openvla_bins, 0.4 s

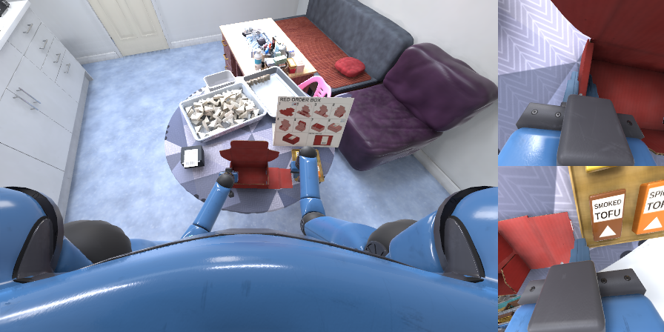R 264 53 944, 0 47 88, 100 2 -1, 0. L -104 43 964, 1 -14 99, 100 1 -1, 14. Base. Head 0 62. Camera 897, 0 -47 -88

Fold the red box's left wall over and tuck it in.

122 130 127 128 129 130 4 116 129 129 128 128 128 25 128 128 128 128 128
